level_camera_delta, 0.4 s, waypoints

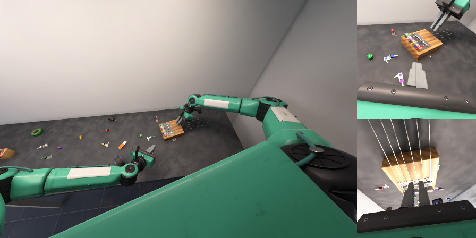R -3 669 496, -50 84 -20, 37 -1 -93, 10. L -146 646 301, 31 47 83, 93 0 -36, 0. Base. Head -22 51. Camera 760, 0 78 62, 100 0 0

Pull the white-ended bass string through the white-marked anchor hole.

R469511484501500500500 L500500500 B500500500
